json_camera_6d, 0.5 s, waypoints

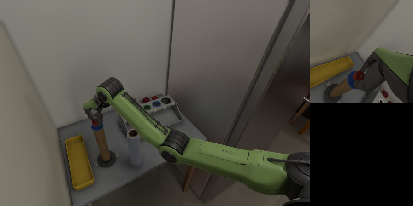R -247 76 720, -2 76 65, -85 -35 39, 14, tips 18 27 124, 15 67 125, 6 45 63, -10 43 56. Base. Camera 813, 2 -77 -64
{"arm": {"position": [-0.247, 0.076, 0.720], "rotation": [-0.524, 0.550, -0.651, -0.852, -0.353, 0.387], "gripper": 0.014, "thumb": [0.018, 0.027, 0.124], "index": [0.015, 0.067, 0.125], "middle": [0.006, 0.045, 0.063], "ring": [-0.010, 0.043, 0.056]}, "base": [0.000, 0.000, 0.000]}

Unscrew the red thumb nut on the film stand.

{"arm": {"position": [-0.247, 0.077, 0.718], "rotation": [-0.243, 0.778, -0.579, -0.970, -0.177, 0.169], "gripper": 0.000, "thumb": [0.014, 0.053, 0.115], "index": [0.019, 0.041, 0.115], "middle": [0.006, 0.045, 0.063], "ring": [-0.010, 0.043, 0.056]}, "base": [0.000, 0.000, 0.000]}
